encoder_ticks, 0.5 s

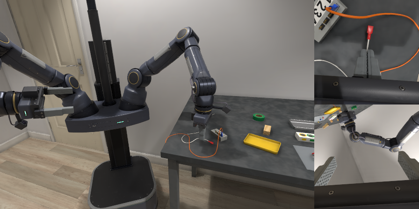R joints 17 36 15 87 49 86 75, 471 -74 268, -21 97 -14, -95 -18 25, 110. L joints 47 38 35 91 132 -59 55, 468 403 27, 0 0 -100, 74 -67 0, 0. Torso joints 468. Camera 1039 102 445, -91 18 -38, 22 97 -6
2243,2462,2220,3037,2610,3025,2902,110,2588,2485,2446,3089,3546,1382,2675,0,468

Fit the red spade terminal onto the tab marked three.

2242,2462,2220,3036,2610,3025,2902,110,2673,2347,2543,3163,3664,1405,2563,0,468
